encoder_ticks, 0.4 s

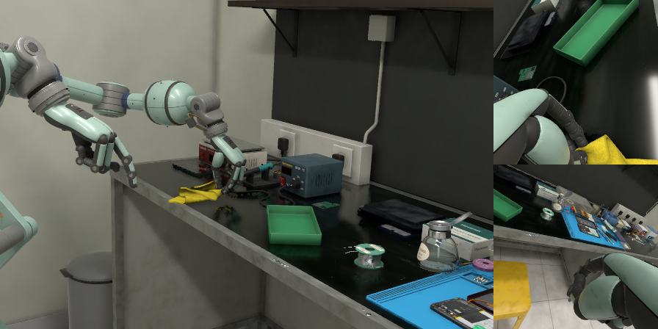R joints 92 57 -80 130 -117 84 -112, 488 -187 192, 1 0 -100, 100 9 1, 0, tips 33 78 94, 29 109 121, 5 40 64, -10 38 59. L joints 51 62 -49 92 66 -72 16, 565 407 32, -22 3 -98, -97 12 22, 0, tips 16 -40 123, 24 -55 125, 6 -54 123, -10 -43 55. Torso joints 318. Camera 911 -1066 460, -18 95 -23, 98 20 4
3098,2698,1139,3528,719,2999,769,0,33,78,94,29,109,121,5,40,64,-10,38,59,2627,2757,1492,3096,2802,1234,2232,0,16,-40,123,24,-55,125,6,-54,123,-10,-43,55,318

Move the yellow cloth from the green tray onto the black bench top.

3096,2699,1138,3530,717,2999,770,0,33,78,94,29,109,122,5,40,64,-10,38,59,2669,2717,1470,3012,2804,1238,2187,0,17,-49,120,22,-49,123,6,-52,122,-10,-42,56,319
